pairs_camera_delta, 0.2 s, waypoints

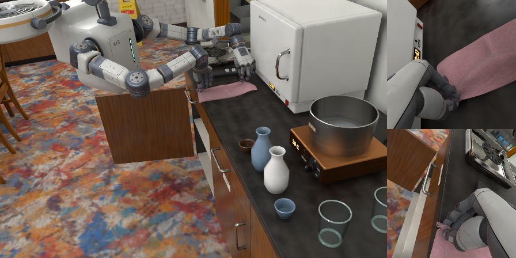R 31 -180 1501, 10 83 55, 6 -55 83, 1, tips 14 38 124, 21 54 125, 4 53 125, -13 53 123, -29 54 110. L 219 -225 1533, 8 84 54, -37 -47 80, 0, tips 12 -42 124, 20 -49 125, 4 -55 125, -13 -51 122, -29 -54 110. Camera 1494, -10 -83 -55

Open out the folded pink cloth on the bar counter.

R: position x=+0 y=-2 z=+3 rotation rx=+0.1 ry=+0.0 rz=+0.1 grip=+31 thumb thumb_x=+1 thumb_y=-18 thumb_z=+1 index index_x=+0 index_y=+17 index_z=+1 middle middle_x=+0 middle_y=+16 middle_z=+0 ring ring_x=+0 ring_y=+19 ring_z=-1 little little_x=+1 little_y=+19 little_z=+0 | L: position x=+0 y=-2 z=+3 rotation rx=-0.3 ry=-0.2 rz=+0.5 grip=+32 thumb thumb_x=+3 thumb_y=+21 thumb_z=+1 index index_x=+1 index_y=-22 index_z=+1 middle middle_x=+0 middle_y=-15 middle_z=+0 ring ring_x=+0 ring_y=-17 ring_z=+0 little little_x=+1 little_y=-19 little_z=-1
